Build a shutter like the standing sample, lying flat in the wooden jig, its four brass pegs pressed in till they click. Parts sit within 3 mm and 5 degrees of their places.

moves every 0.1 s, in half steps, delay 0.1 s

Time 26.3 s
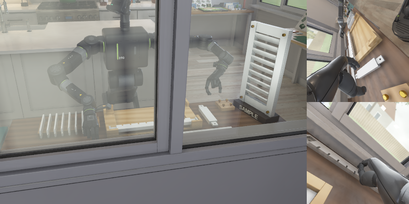C527 R427707554511590457522456413006t526580592i521598626m504606625r490541566l479540559e358655646 L591685660517591462592500540061t515491624i524415626m506415625r490460566l478461560e585633758

hold
Ri500501500
hold
Ri500501500
R501506494i500501500
R503514485i500501500
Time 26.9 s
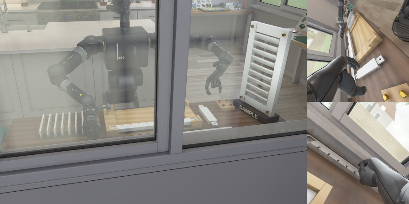C527 R427707554511590457522456413008t526582590i521604624m504606625r490541566l479540559e358655646 L591685660517591462592500540061t515491624i524415626m506415625r490460566l478461560e585633758

R507522474i500501500
R508524468t501502497
R507522474
R505516481
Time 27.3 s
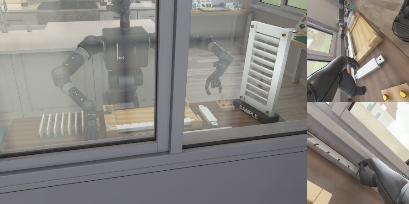C527 R429713548511590458522456413010t526581591i521608623m504606625r490541566l479540559e364657644 L591685660517591462592500540061t515491624i524415626m506415625r490460566l478461560e585633758

R503512482
R503510485
R501514489
R499520498
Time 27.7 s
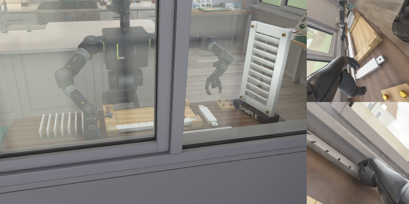C527 R430716545511590457522456413011t527581591i521608624m504606625r490541566l479540559e369659643 L591685660517591462592500540061t515491624i524415626m506415625r490460566l478461560e585633758

R496514511
R493504521
R490500529i500495502
R489500534i500492503e472496510
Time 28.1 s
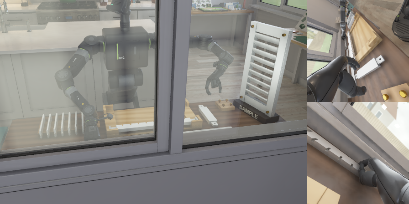C527 R430718547511590457522456413011t527581591i521609623m504606625r490541566l479540559e369661644 L591685660517591462592500540061t515491624i524415626m506415625r490460566l478461560e585633758

R489500532i500490504
R492498525i500488504
R494498515i500488503
R497496505
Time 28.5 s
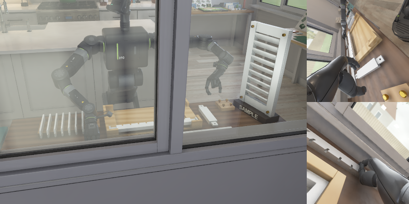C527 R428718553511590457522456413009t527581591i521604625m504606625r490541566l479540559e363661646 L591685660517591462592500540061t515491624i524415626m506415625r490460566l478461560e585633758

R500488500i500494502
R500476500i500493502
R497460502i500496501
R496450508i500503499
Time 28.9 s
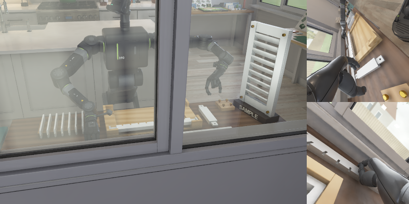C527 R428713553511590457522456413008t527580592i521600626m504606625r490541566l479540559e361658646 L591685660517591462592500540061t515491624i524415626m506415625r490460566l478461560e585633758

R496456511i500505498
R496468508i500505499
hold
R498494501i500500501
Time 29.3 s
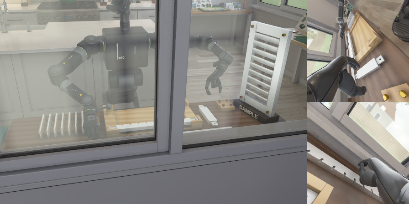C527 R428707554511590457522456413009t527582590i521607624m504606625r490541566l479540559e359655646 L591685660517591462592500540061t515491624i524415626m506415625r490460566l478461560e585633758

Ri500499500
hold
R498498501502500499500t497487513i503496501m502497500
R499496498506500501500t490444532i503492501m502491500
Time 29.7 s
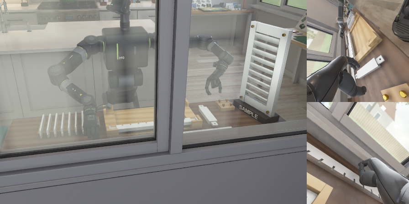C527 R428707554511590457522456413010t527580592i521605624m504606625r490541566l479540559e359655646 L591685660517591462592500540061t515491624i524415626m506415625r490460566l478461560e585633758

R499494493511500504500t489433530i502488500m501488500
R500492490518500506500m500488500
R500490487522498505500i500490499m500488500
R500488487523498507500m500488500
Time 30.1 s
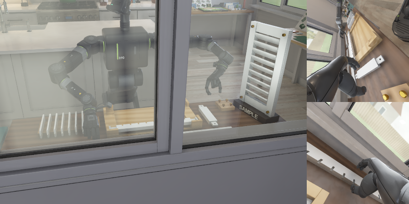C527 R428706553508595469524468408061t515514624i523590625m506590625r490541566l479540559e362650643 L591685660517591462592500540061t515491624i524415626m506415625r490460566l478461560e585633758

R500490487523498507500i501493500m500495500e530462476
R500490487523498507500t500500501i500499500m501500500e532466479
R500490487522498505500t500506500i500497501m500499500r500500499e536474481
R501492489522500505500t500500501i500497500m500498500r500499500
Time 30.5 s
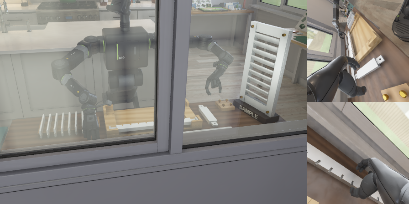C527 R428705550503599485527485405056t515513624i524585625m506585625r490541566l479540559e369643638 L591685660517591462592500540061t515491624i524415626m506415625r490460566l478461560e585633758

R498496488522500505500t500504500i500496500m500497500
R501504492519498505500t500497500i500499500
R501512494512498503500
R500510497
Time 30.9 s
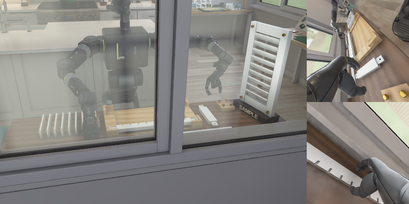C527 R429705549500600499528499404053t515514625i524582625m506582625r490540566l479540559e376642636 L591685660517591462592500540061t515491624i524415626m506415625r490460566l478461560e585633758

hold
R497498502500500500500
hold
R498500501
R498510501
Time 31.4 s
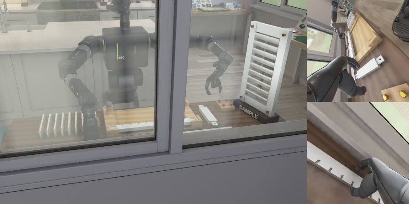C527 R428707549500600500528500404055t515512624i524582625m506582625r490540566l479540559e378642636 L591685660517591462592500540061t515491624i524415626m506415625r490460566l478461560e585633758

R497522500
R497528500
R499524498
R500514500
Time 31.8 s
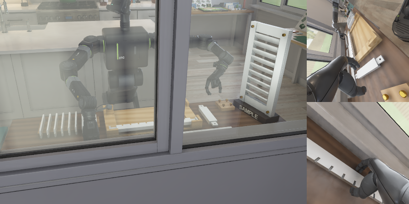C527 R428712548500600500528500404055t515512624i524582625m506582625r490540566l479540559e379645636 L591685660517591462592500540061t515491624i524415626m506415625r490460566l478461560e585633758

hold
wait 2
Rt500505500i500494500m500494500
Rt500511500i500489500m500489500
Rt500512500i500488500m500488500
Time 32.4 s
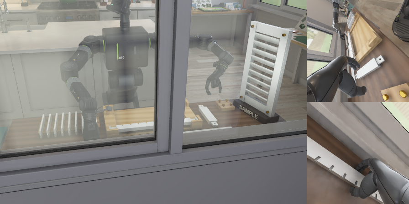C527 R429713548500600500528500404053t515513625i524581625m506580625r490540566l479540559e380646636 L591685660517591462592500540061t515491624i524415626m506415625r490460566l478461560e585633758

Rt500511500i500489500m500489500
Rt500507498i500497499m500497498r500501499
Rt502525493i499491497m499491496r500501498l500500498
Rt504540486i498484495m499484493r500500497
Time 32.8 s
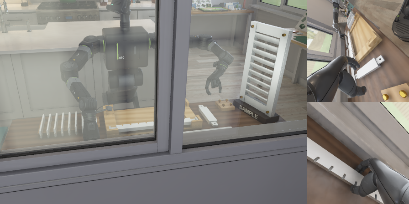C527 R429713548500600500528500404040t515517625i524572626m507572626r490540566l479540559e380646636 L591685660517591462592500540061t515491624i524415626m506415625r490460566l478461560e585633758

Rt504541485i498480495m499481493r500500497l500500497
Rt504541484i497478494m499478492r500500497
Rr500500497l501501498
Rr500500497l501501498
